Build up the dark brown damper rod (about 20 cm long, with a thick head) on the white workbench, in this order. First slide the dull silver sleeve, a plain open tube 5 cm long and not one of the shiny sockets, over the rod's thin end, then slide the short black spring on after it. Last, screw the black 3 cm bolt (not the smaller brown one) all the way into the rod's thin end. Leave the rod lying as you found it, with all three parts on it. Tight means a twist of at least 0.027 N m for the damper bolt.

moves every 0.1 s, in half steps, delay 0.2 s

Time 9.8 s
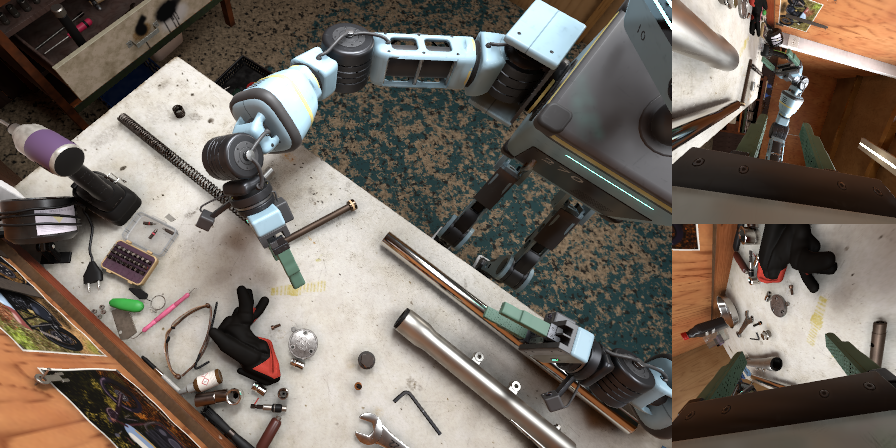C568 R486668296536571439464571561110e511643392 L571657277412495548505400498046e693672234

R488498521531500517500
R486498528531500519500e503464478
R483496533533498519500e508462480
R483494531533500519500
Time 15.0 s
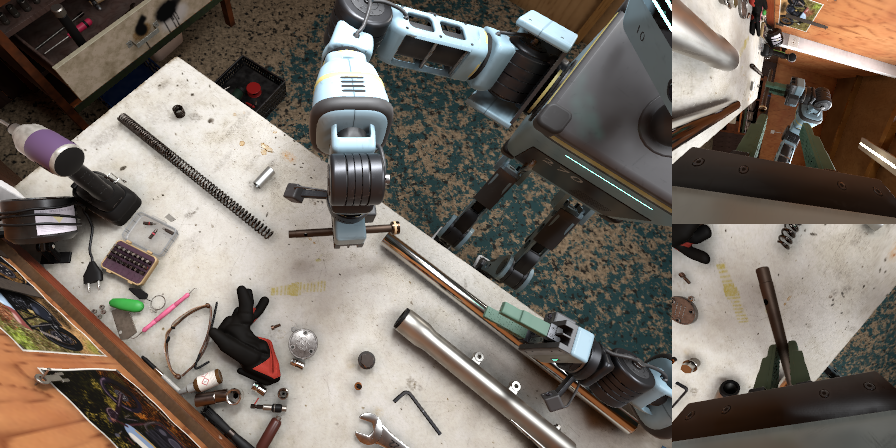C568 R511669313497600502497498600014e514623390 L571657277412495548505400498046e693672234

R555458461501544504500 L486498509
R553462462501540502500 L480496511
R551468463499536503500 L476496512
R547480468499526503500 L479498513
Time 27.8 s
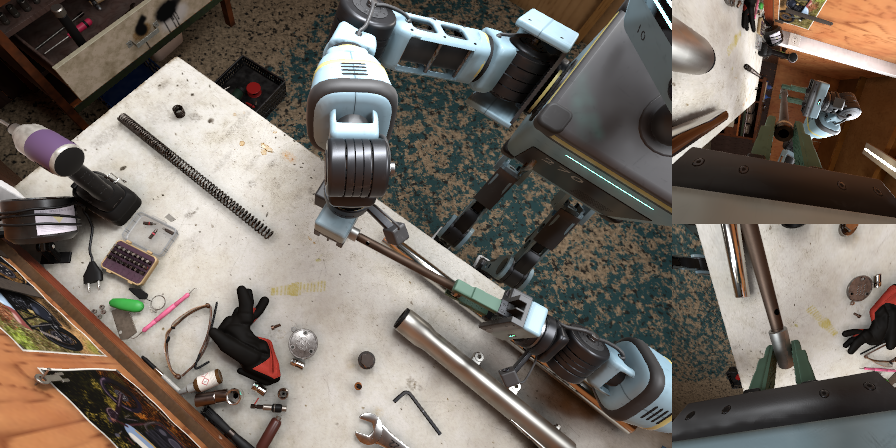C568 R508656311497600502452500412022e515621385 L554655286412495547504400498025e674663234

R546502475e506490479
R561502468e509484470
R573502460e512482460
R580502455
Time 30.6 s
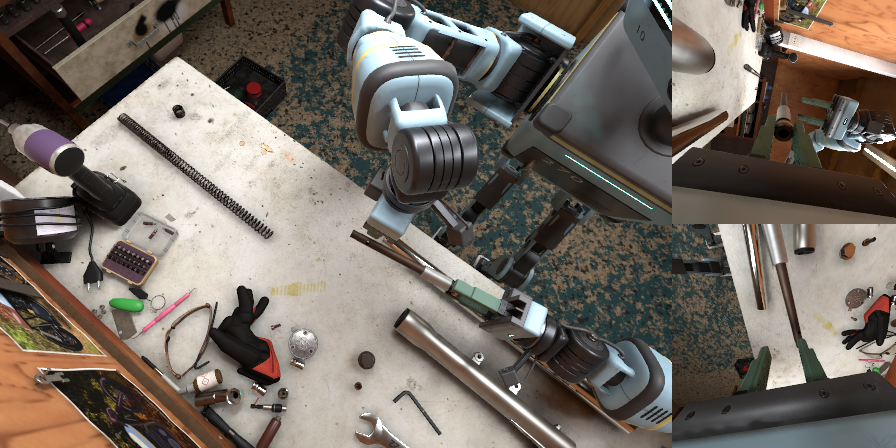C568 R520641311490599507450501414038e519611378 L554655286412495547504400498025e674663234

R400492581507504508500e499500561
R402492582507504510500e501498556
R402494582506504511500e502504552
R402502580506504511500e500510544
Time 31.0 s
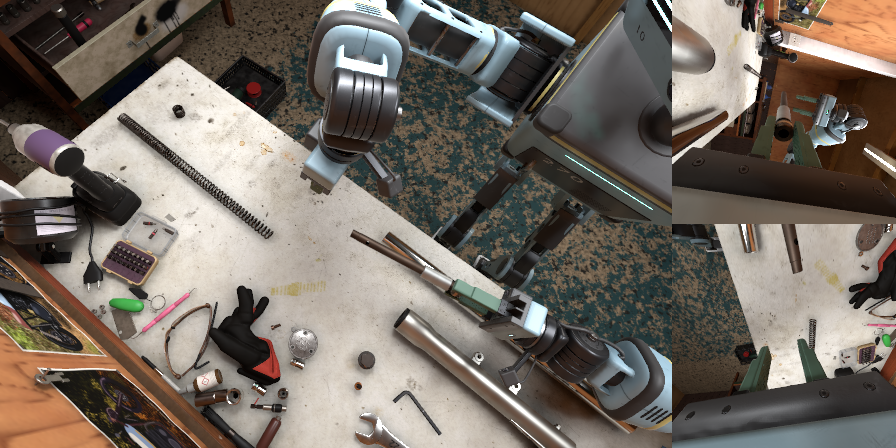C568 R498639329484598513447502415038e518613393 L554655286412495547504400498025e674663234

R404512579507504510500e498518539
R405522577507504510500e496522535
R405532577506504511500e494530533
R405538577505502509500e495528531
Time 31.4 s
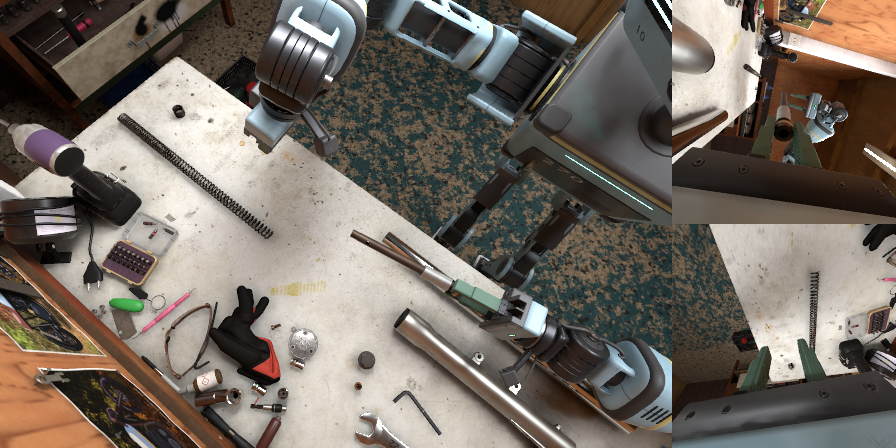C568 R476641347477596518444502417038e517615403 L554655286412495547504400498025e674663234

R405542577505502509500e495526523
R404542575506504511500e497524518
R406542574506504511500e495528510
R406542574506502511500e493528504
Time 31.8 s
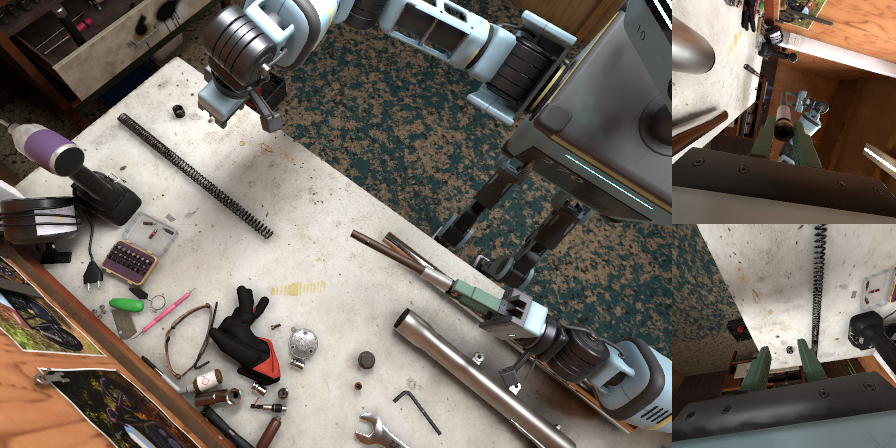C568 R455649364472593522442502419038e516621409 L554655286412495547504400498025e674663234

R404542575506502511500
R404542575506504511500
R409544571506504511500
R417546562506502511500
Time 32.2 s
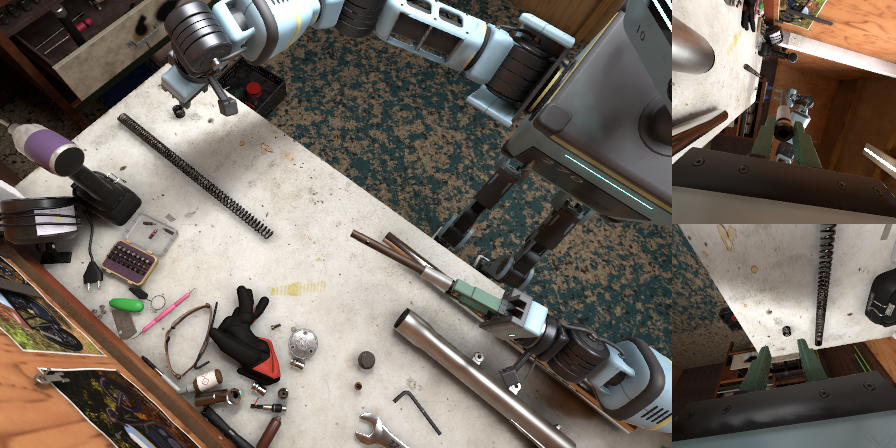C568 R435658382467590527440502420038e515626410 L554655286412495547504400498025e674663234

R432546549503502510500
R450542535502502508500
R472534517
R489524504
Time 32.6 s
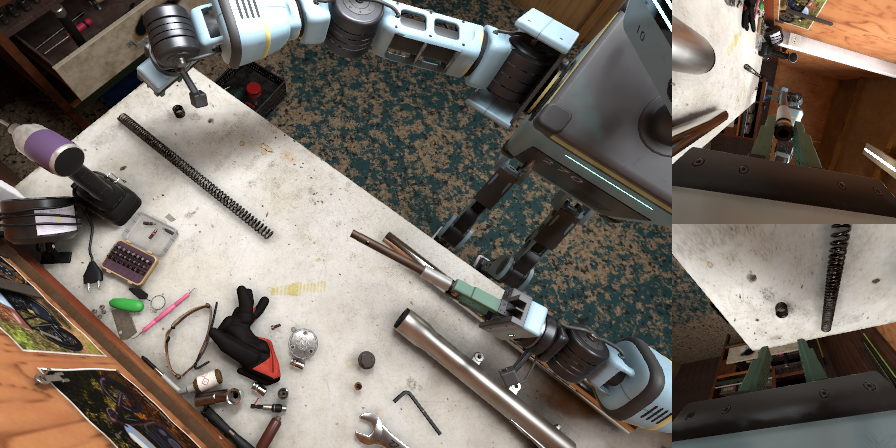C568 R419669395462587531438501422038e513630402 L553655286412496547504400498025e674663234

R496512499
hold
hold
R501500497
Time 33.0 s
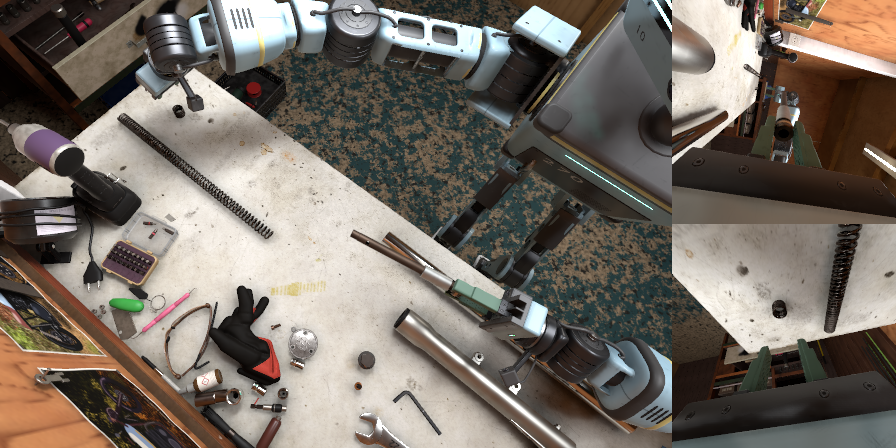C568 R416673397461587531438500422038e512633398 L554655286412495547504400498025e674663234

hold
R500500500
hold
hold
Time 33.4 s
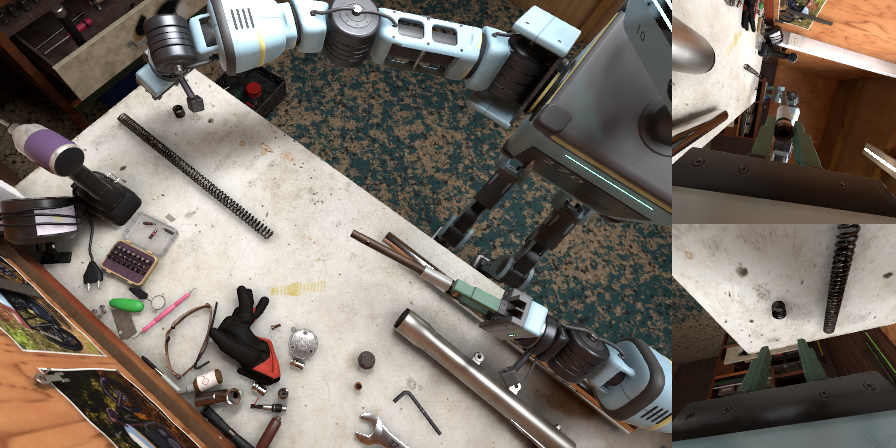C568 R416673396461587531438500422038e512633399 L554655286412495547504400498025e674663234

R498512501504500505500
R498528501507500510500
R499546503511500515500
R498560501514500517500
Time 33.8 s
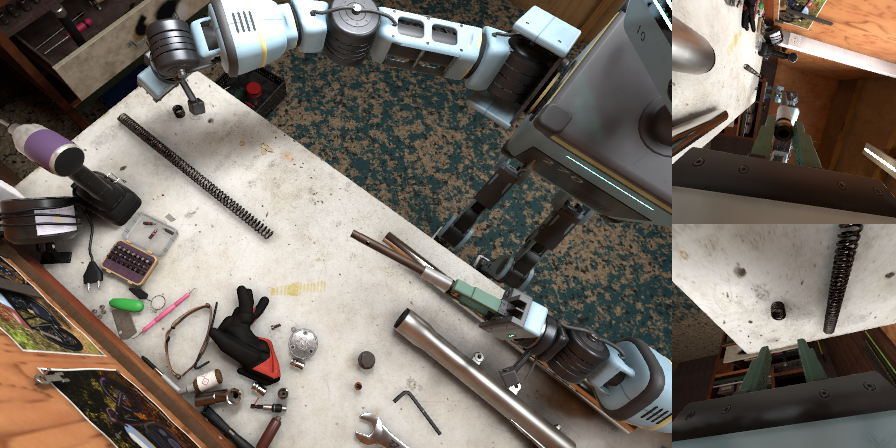C568 R416675396459585533438500422038e512634400 L554655286412495547504400498025e674663234

R498560501510500511500
R500552500504500507500
R500536500
R500520500501500502500
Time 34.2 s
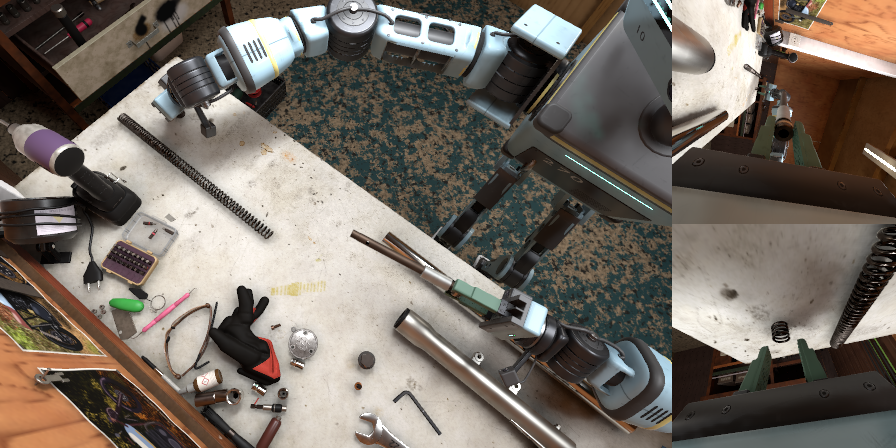C568 R415687397451577540438500422038e512639407 L553655286412495547504400498025e674663234

R500508500
hold
hold
R500500500500500500462
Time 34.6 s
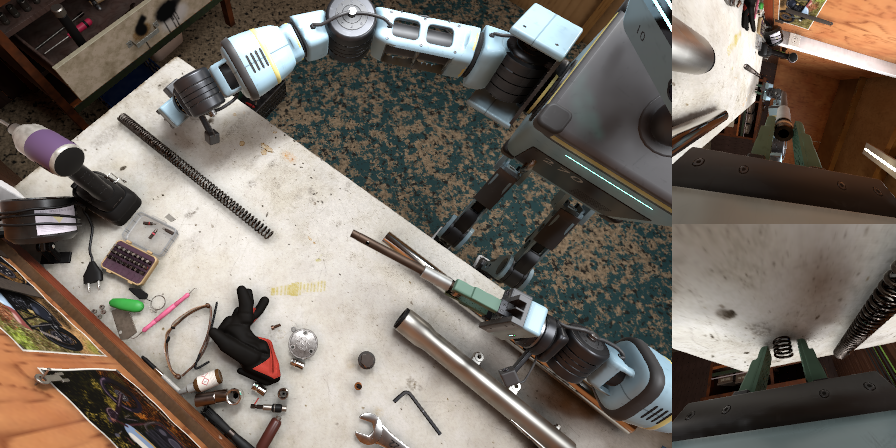C568 R415691397449576540438500422038e512641408 L554655286412495547504400498025e674663234

hold
hold
hold
hold
hold
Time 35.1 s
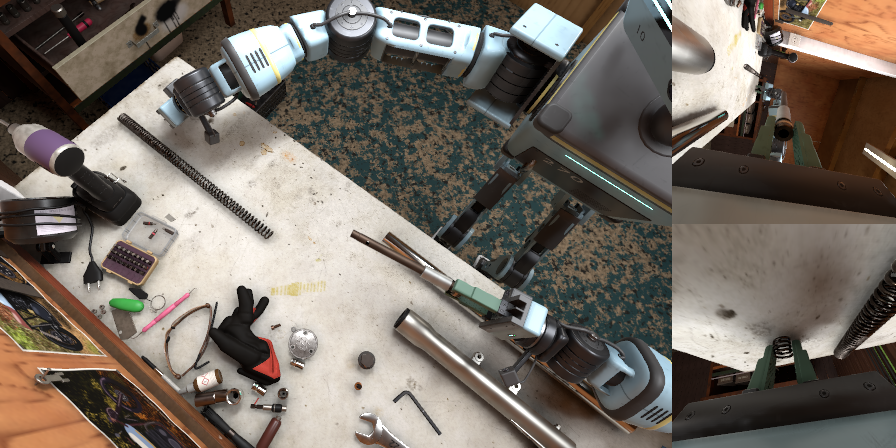C568 R415691397449576540438500422023e512641408 L554655286412495547504400498025e674663234

R500488500
R502474499499500498500
R511456490499498496500
R522446478496498493500
R545448458491500484500
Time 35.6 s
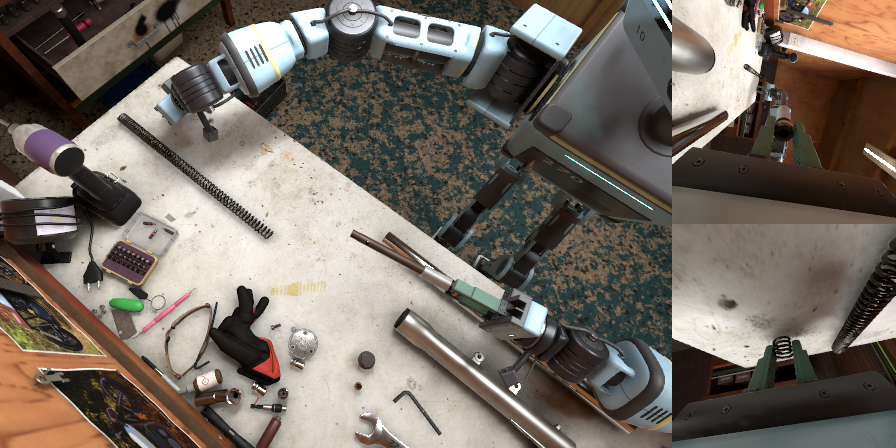C568 R416687396450577540438500422023e512640408 L553655286412495547504400498025e674663234

R566458437488498476500e504468501
R581464419484496471500e503470497
R591470410481496468500
R594472407481496466500
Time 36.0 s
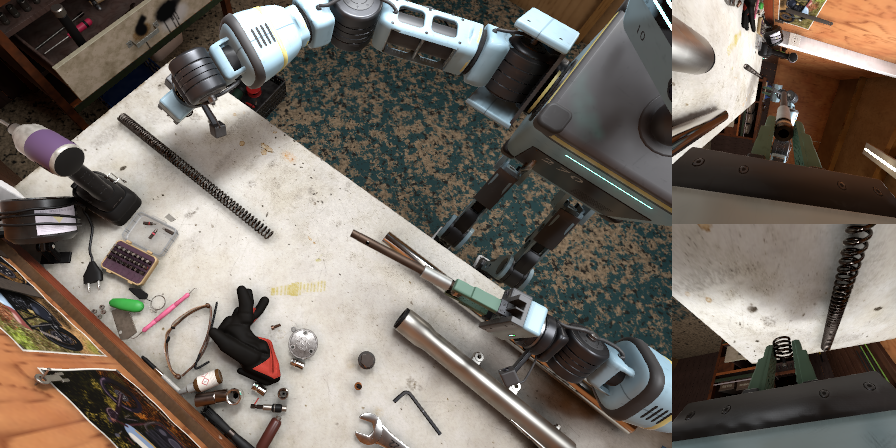C568 R427677385460585533440502420023e513634410 L554655286412495547504400498025e674663234

R596472406481496466500
R596472406479496467500
R596472406479496467500
R596470406479494467500e500480475
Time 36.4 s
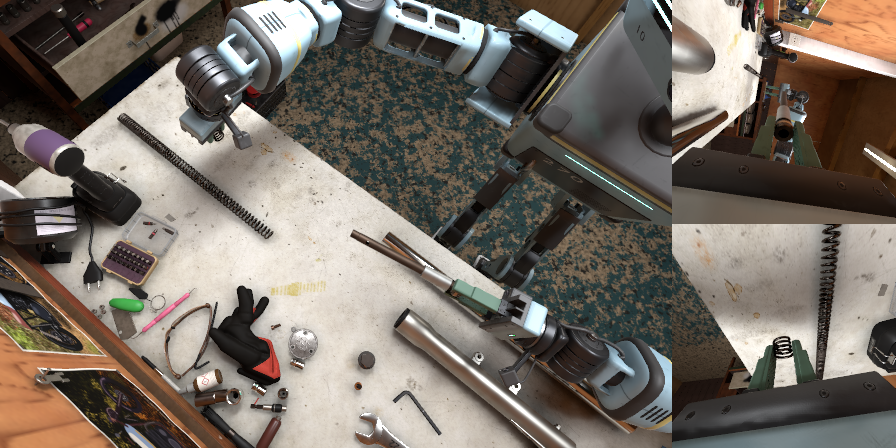C568 R448670365481596519443505418023e514630408 L553655286412495547504400498025e674663234

R596470406479494467500
R598468406479496467500
R597468404477496467500
R595468404477496467500
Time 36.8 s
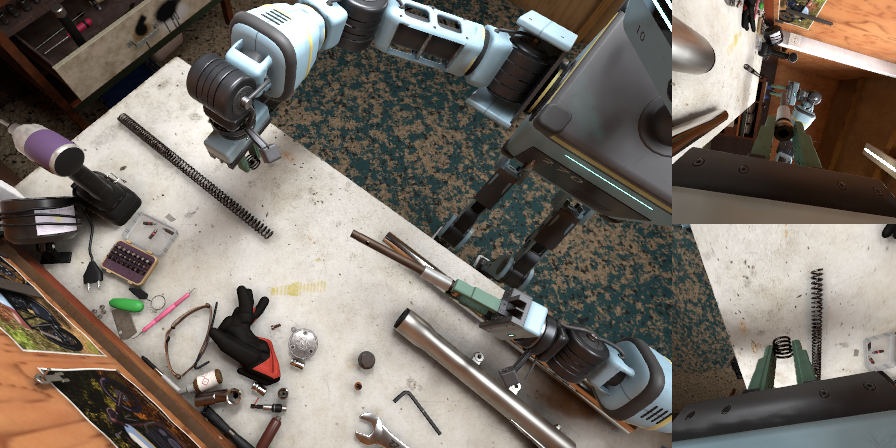C568 R468664345504600503447505415023e514627403 L554655286412495547504400498025e674663234

R596468406477496467500
R592470414478496471500e500494475
R586474422482496476500
R573484439486498483500
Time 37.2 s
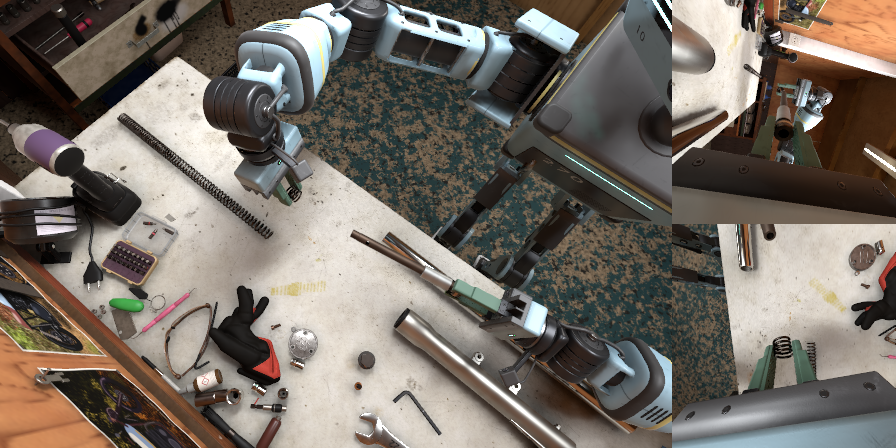C568 R489656325527595487451502413023e513626396 L554655286412495547504400498025e674663234

R557494456493500490500
R538498473
R523500486
R511500494
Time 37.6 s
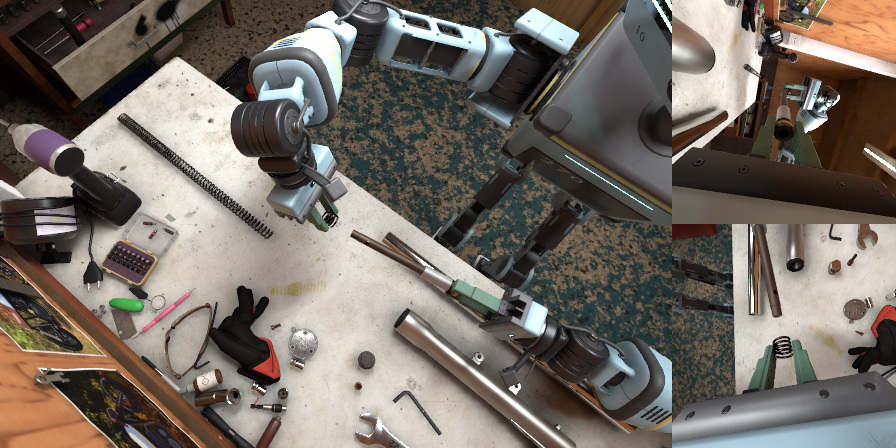C568 R504653313537591480452500412023e513626392 L554655286412495547504400498025e674663234

hold
hold
R507500496
R515498493
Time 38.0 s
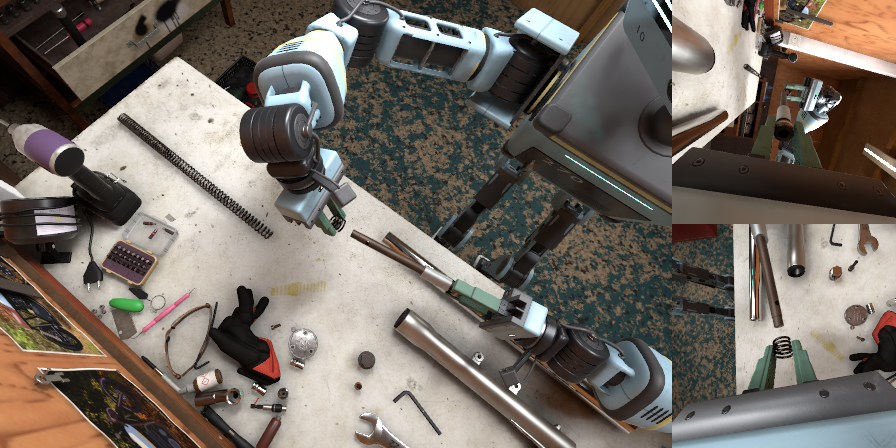C568 R506653312537591480452500412023e513626392 L554655286412495547504400498025e674663234

R517496493
R515496493
R511500494
R507504496
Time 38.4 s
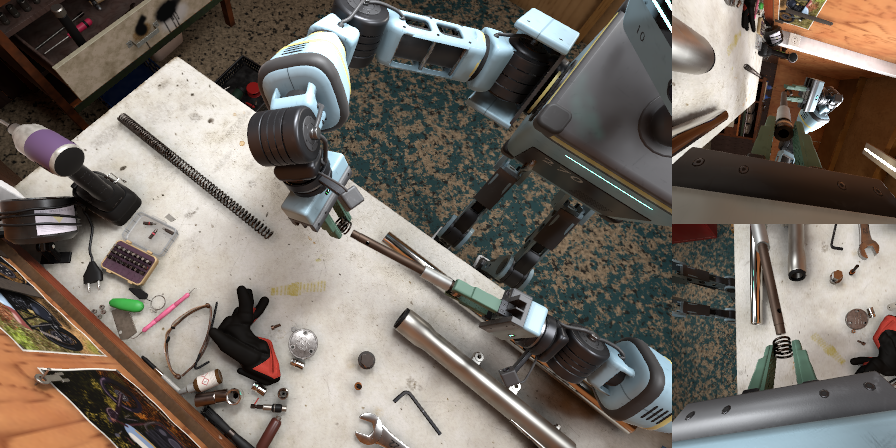C568 R509653311537591480452500412023e513625391 L554655286412495547504400498025e674663234

R503508497
R503508497
R504508499
R504508499
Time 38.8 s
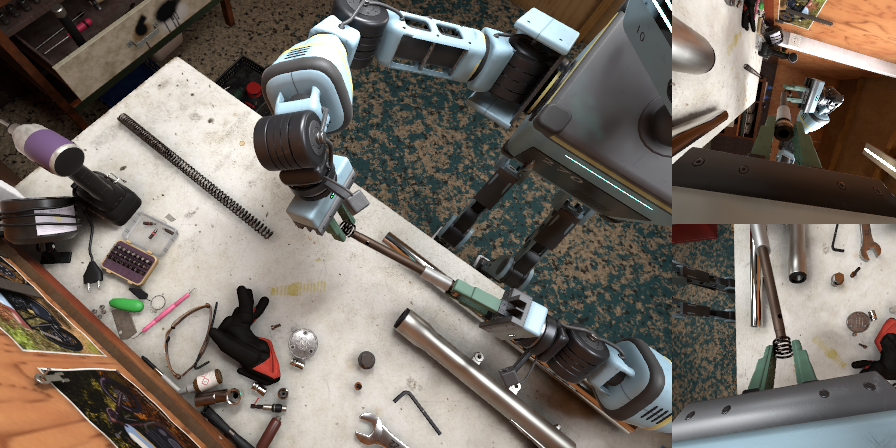C568 R510654310537591480452500412023e513626391 L554655286412495547504400498025e674663234

R506508498496500493500
R507506496491500484500
R509504495485498473500
R513502494481498466500e496522514
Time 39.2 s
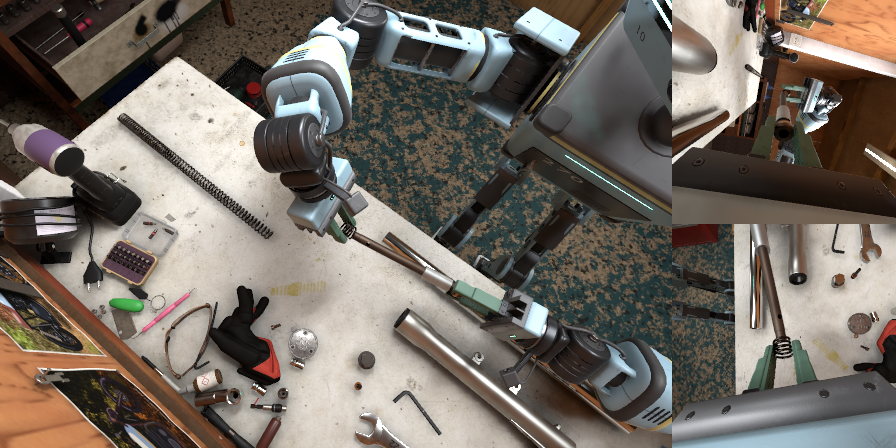C568 R511656309540589478452500412023e513627392 L554655286412496547503400498025e674663234

R515500493480500462500
R516498491480500464500
R514498491486498477500
hold
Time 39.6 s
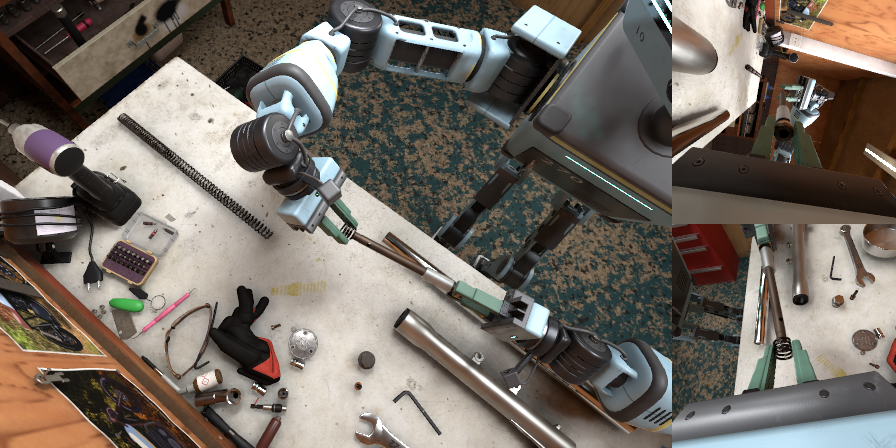C568 R512656309560573467452500412024e512632395 L554655285412496547503400498025e675663234

hold
hold
R506502498
R502502499
R499500503503498501500
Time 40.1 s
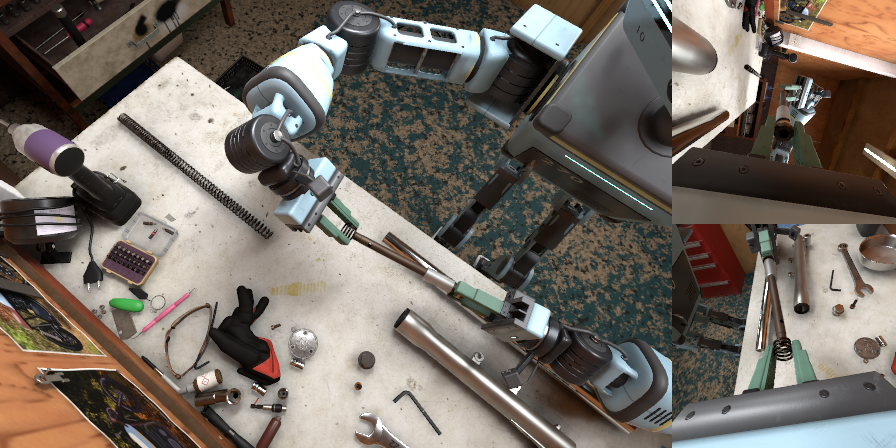C568 R512655308564568465452500412023e512634395 L554655285412496547504400498025e675663234

R493498504504500505500
R485496507506500513500
R482494510510500518500
R484490509511500520500
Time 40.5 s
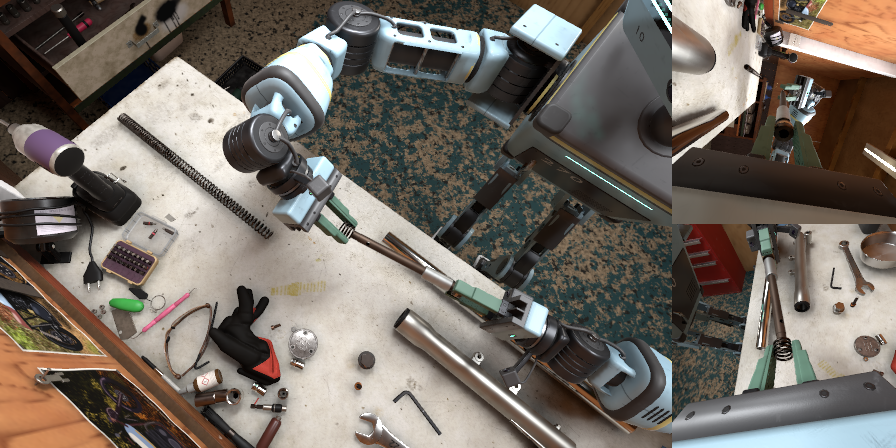C568 R511655309563569466452500412023e512634395 L554655286412496547504400498025e674663234

R488492508511500520500
R491494505509500516500
R495496504507500510500
R498496501504500505500
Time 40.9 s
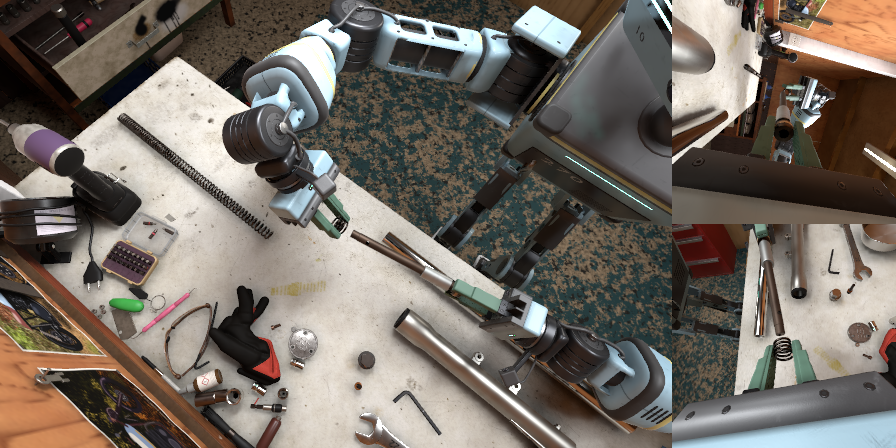C568 R508654311553580471452500412023e512630394 L554655286412495547504400498025e674663234

R500498500501500502500
hold
hold
R509504495499500498500
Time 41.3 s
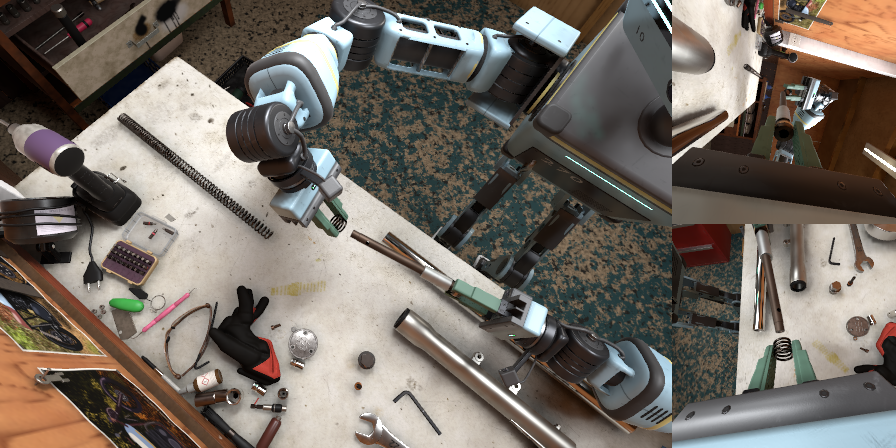C568 R507653311548584474452500412023e512629393 L554655286412495547504400498025e674663234

R518508492499500496500
R517508493
R509506495497500499500
R506506498
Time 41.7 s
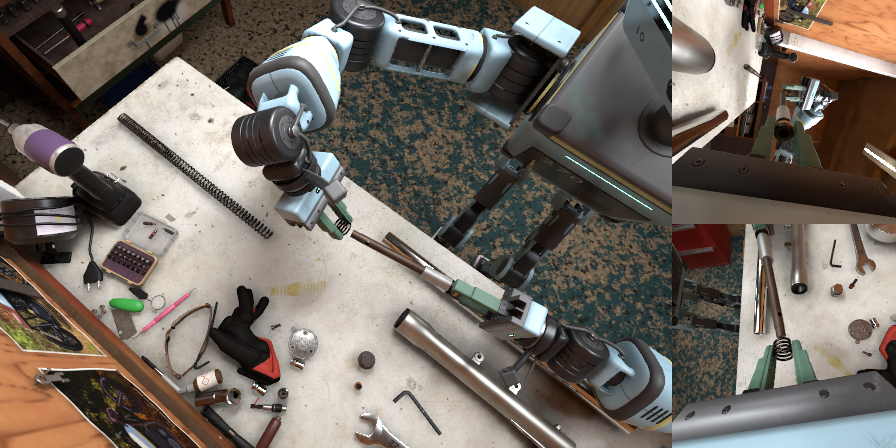C568 R510654310550583474452501412023e512629393 L554655286412495547504400498025e674663234

R504506499
R504508499
R504508499
R503506497496500493500
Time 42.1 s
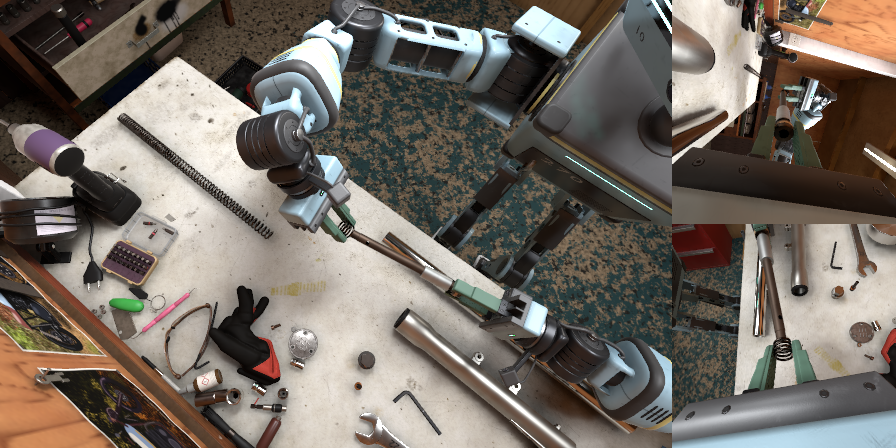C568 R511656310550582473452500412023e512630393 L554655286412495547504400498025e674663234

R505506496491500484500e497510505
R507504496487500473500
R509502495483500466500
R509500495480500464500
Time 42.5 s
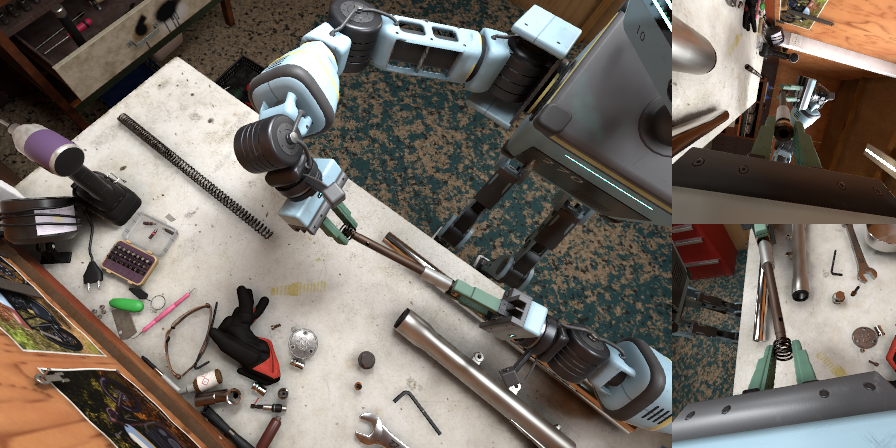C568 R512657309557576469452500412023e512632394 L554655286412496547503400498025e674662234

R509494495481500466500
R508496498487500479500
R504498499
hold
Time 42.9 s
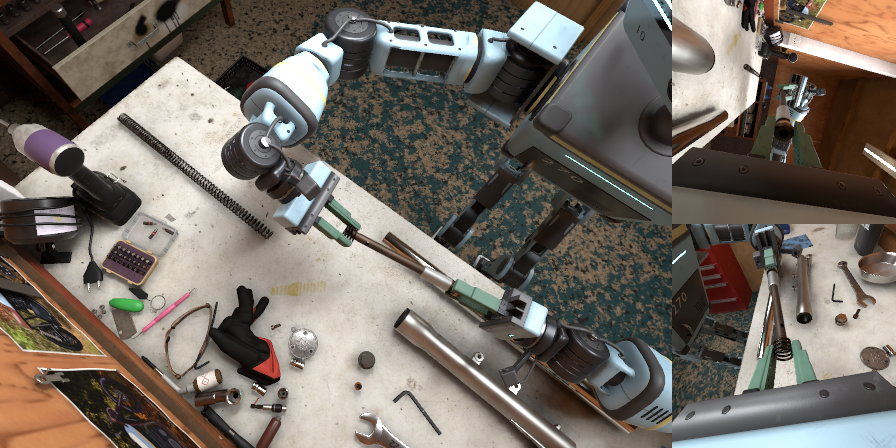C568 R514657308574555460452500412023e511638396 L553655286412495547504400498025e674663234

hold
R504500499
R509500495
R518500490503500501500
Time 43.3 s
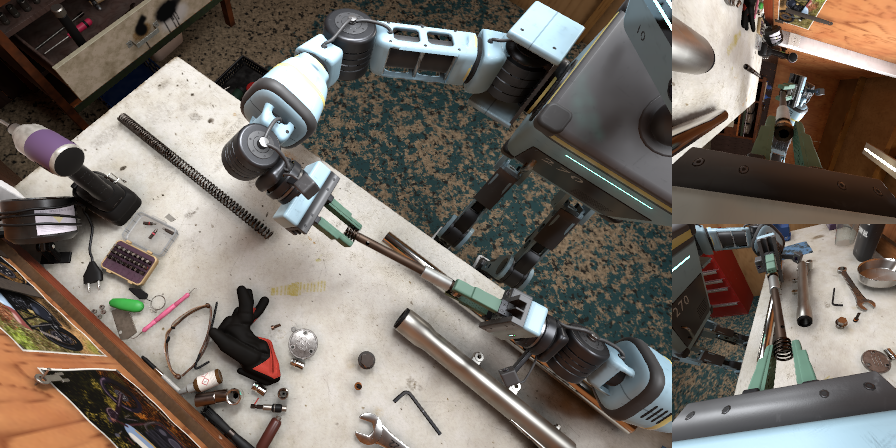C568 R514657308574553460452500412023e511639396 L554655286412495547504400498025e674663234

R529502484504500505500
R539502479506500511500e503486497
R550502473506500513500e501480491
R559502468507500515500
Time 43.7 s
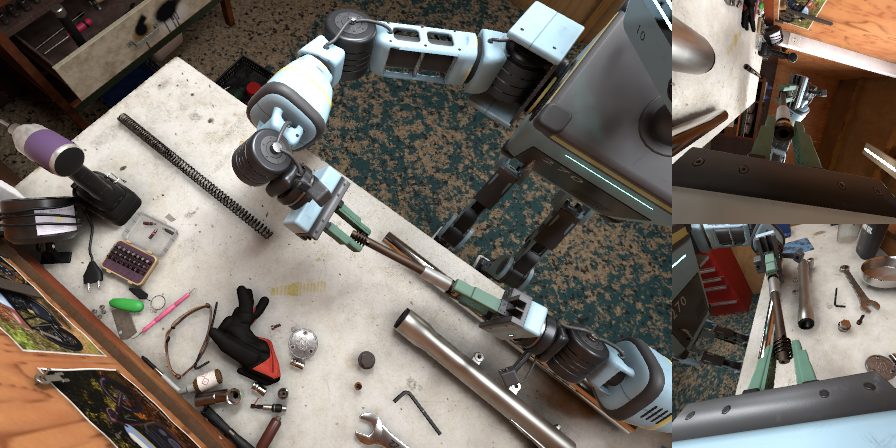C568 R519657305573556461452500412023e511639396 L554655286412495547504400498025e674663234

R560502466506500513500
R557500469505500509500
R552502473504500505500
R538500480501500504500
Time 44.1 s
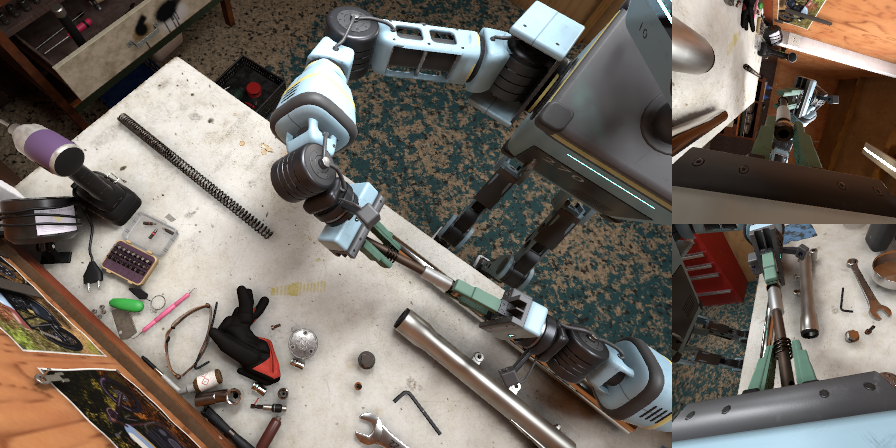C568 R532657298567565464453500412023e511635393 L554655286412495547505400498025e674664235

R525500486501500502523
R513500494
hold
hold
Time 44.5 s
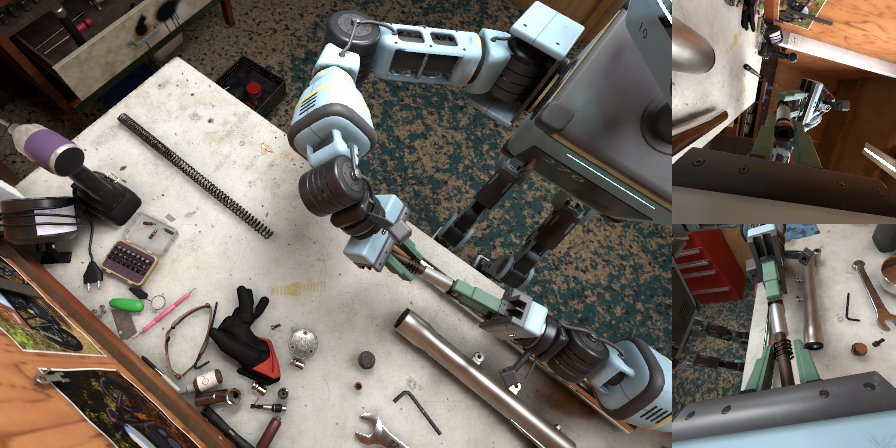C568 R539658294565567465453500412036e512634389 L554655286412495547504400498025e674664234

hold
hold
R496488501
R492476502e503486501
R488462502503504501500e504478501
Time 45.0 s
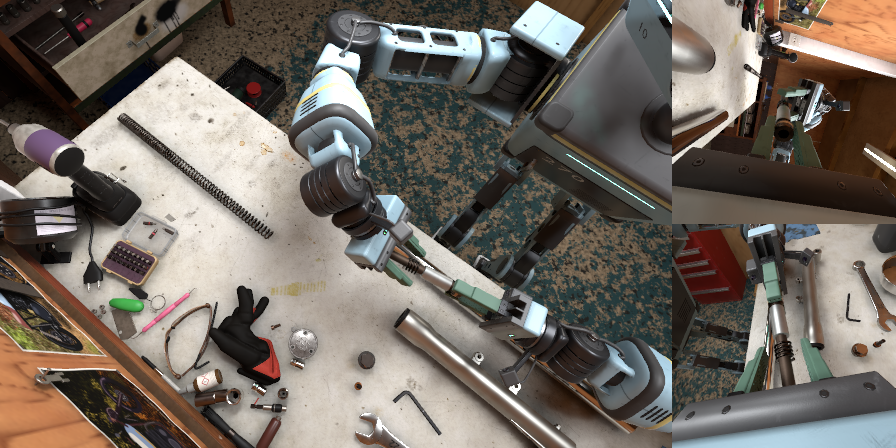C568 R539658294565567465453500412046e512634389 L554655286412496547504400498025e674663234

R484452497505510503496e506474498 L503498501
R482454483506522504500e506470494 L510498499
R479464467509536508500 L522498495
R480484450513550508500 L537502490
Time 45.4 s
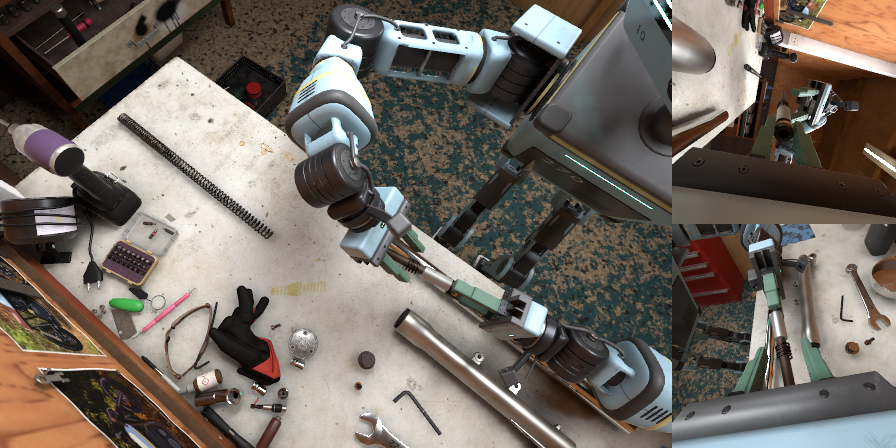C568 R537650294563569464449501414044e512630389 L554655286412496547504400498025e674663234

R480496437512558511500 L552502485
R479504433509564510500 L572502481
R479504433506568506500 L587502476
R479508433502568506500e519456473 L599504475
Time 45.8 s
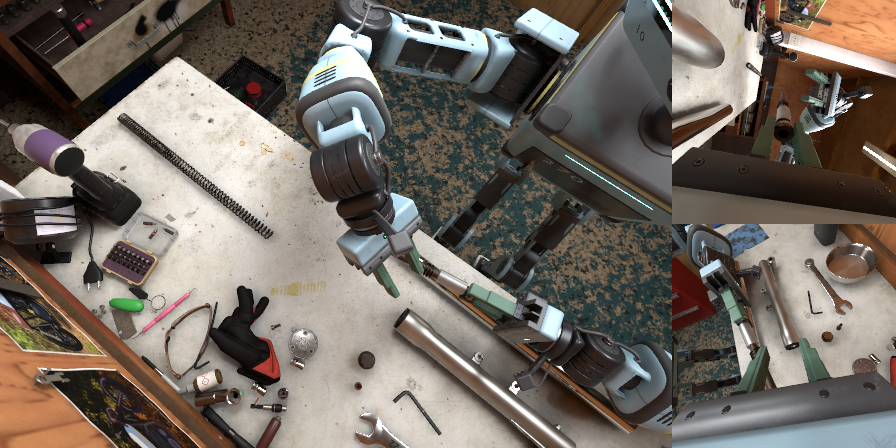C568 R532646284543576451423503437042e514622386 L561655284412496547504400498025e682664233

R479518433499566504500e523454465 L607504472
R480538437495564504500e519468462 L603504473
R479560442492562502500e512492458 L593504476
R478584446490558501500e509506449 L576502482
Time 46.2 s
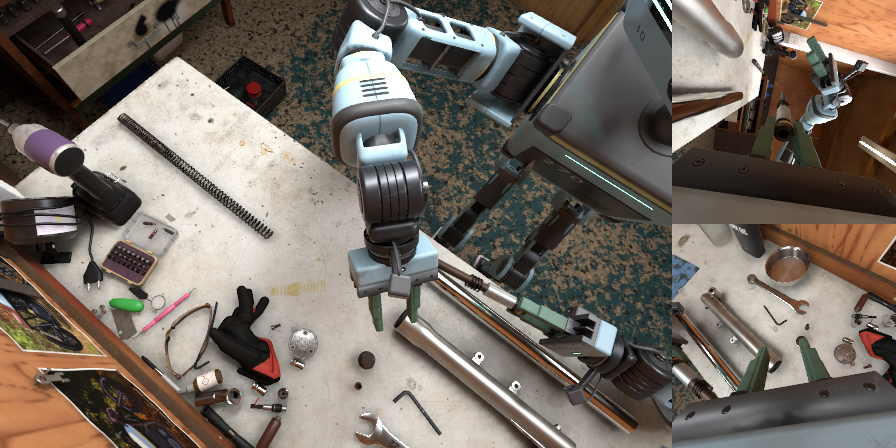C568 R527648269511579439401500483042e518613379 L583656279412496547504400498025e705669234

R482598449488552502500e505524444 L558502485
R487594460488540502500e499540450 L541500489
R491580473490528501500 L525500494
R494556487494516502500 L510498499
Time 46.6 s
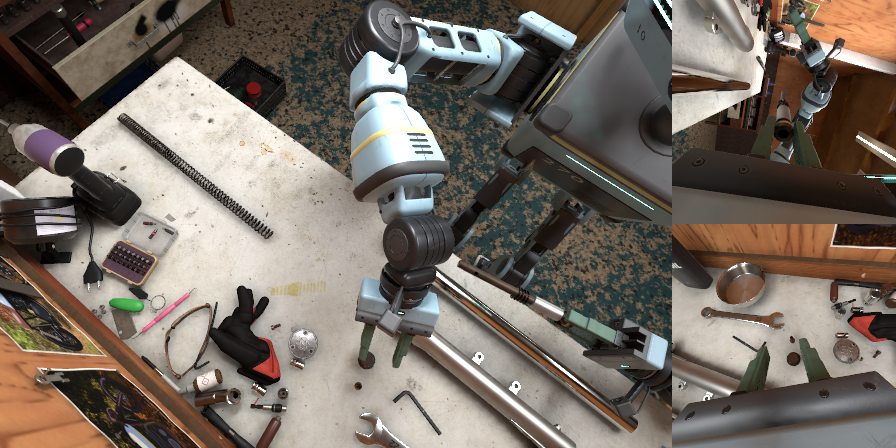C568 R523664257482574435403499526042e520614368 L600657274412496547504400498025e724673241

R499536496498506501500
R500516500 L500498500
hold
hold
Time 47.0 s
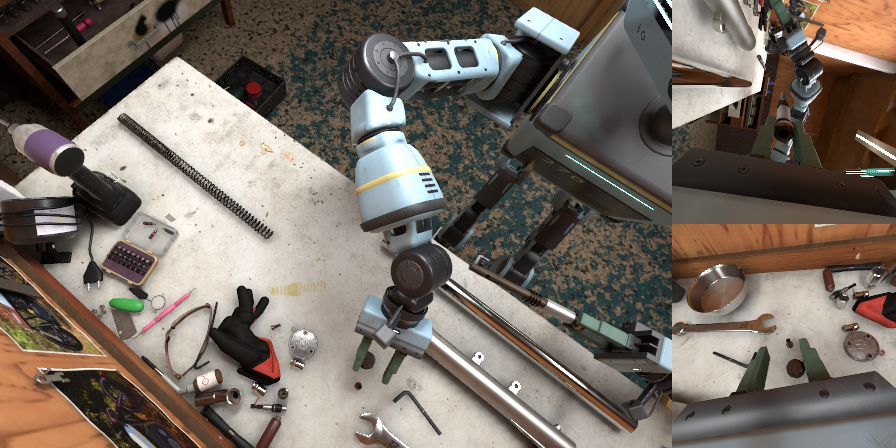C568 R522677253472571435408500539042e520621362 L604657274412496548504400498025e727673242

R493512490500502500488
R486526482
R484540478
R487546479
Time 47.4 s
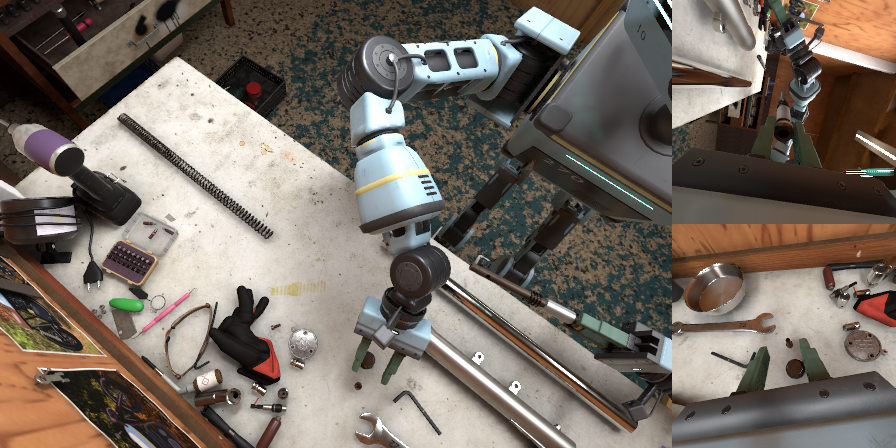C568 R521678252472570435408500540039e520622361 L604657274412496547504400498025e727673242

R492540488
R497526497e502506493
R500510500e501500497
hold
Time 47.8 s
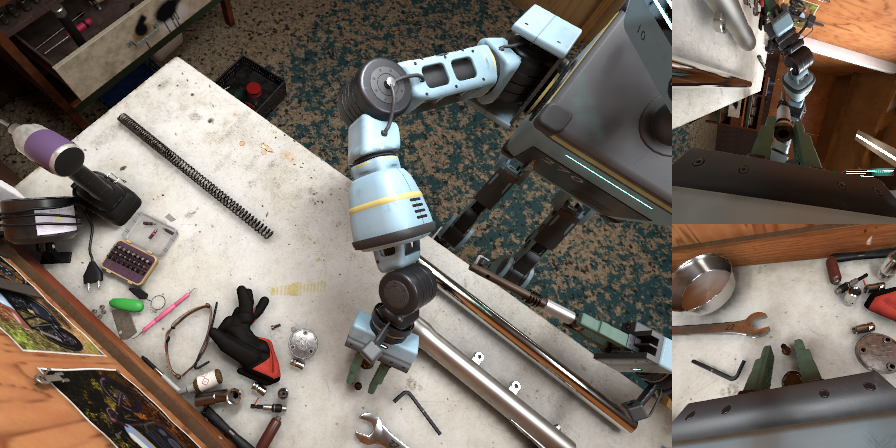C568 R518688248472571435408500540030e520628357 L603657274412496548504400498025e727673242

hold
R500502500500500500470
hold
hold
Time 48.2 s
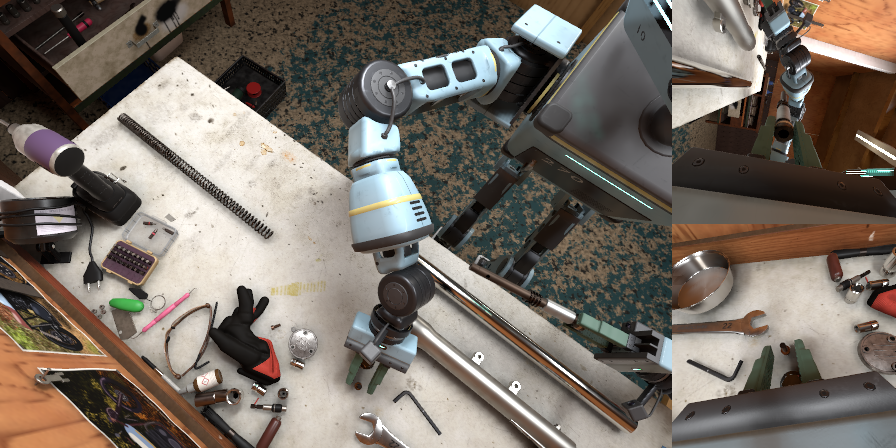C568 R518689248472571435408500540030e520628357 L604657274412496548504400498025e727673242

hold
hold
hold
R501490502
R501478502502498499500
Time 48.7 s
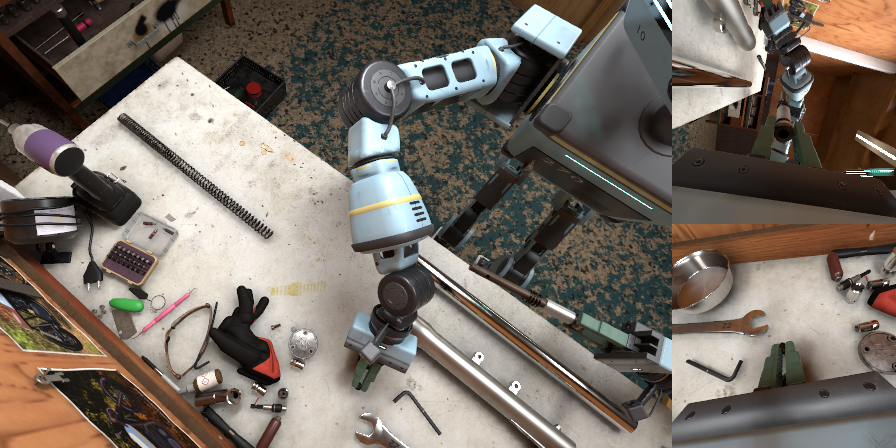C568 R518689248472571435408500540007e520628357 L604657274412496547504400498025e727673242

R498470507507498502500
R495468516512498505500
R493472530521496508500
R489478544533492510500
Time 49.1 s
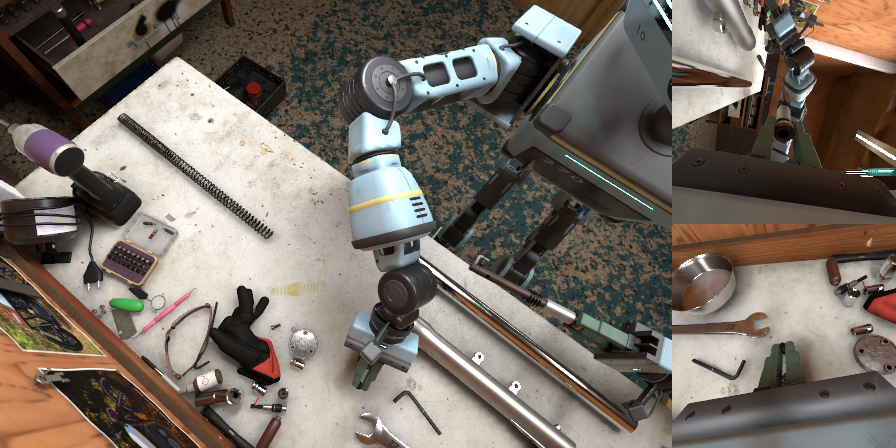C568 R518685249472572436408499539007e521625357 L604657274412496548504400498025e727673242

R487494557544490511500
R485506566550488511500
R482510569554486510500e514476491
R483510571555484508500
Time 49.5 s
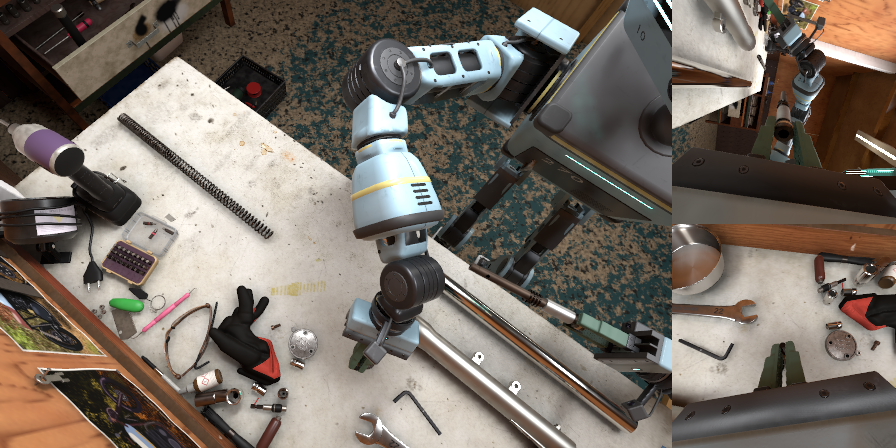C568 R516681258469583453407483532007e522619359 L604657274412496548504400498025e727673242

R483508571554484506500
R483508573554484504500
R483508573555484501500
R485506570556482497500
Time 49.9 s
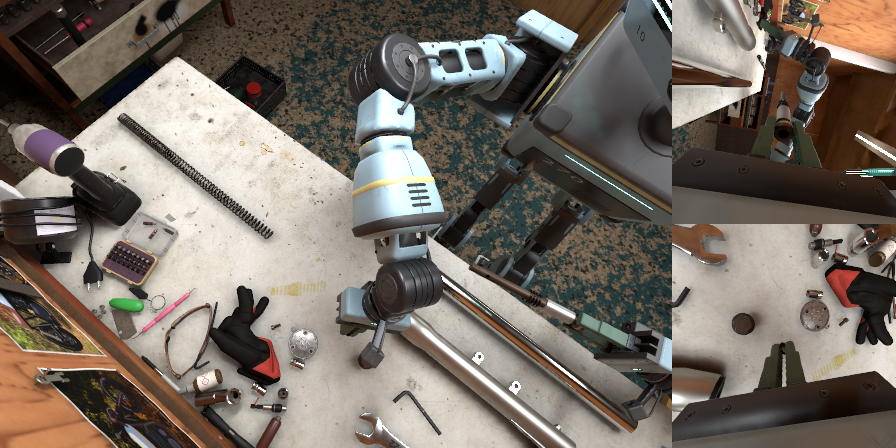C568 R512683273467593485406469510007e525615357 L604657274412496548504400498025e727673242

R485506570554482493500
R485506572554484491500
R487504571553486489500
R486504568550486486500
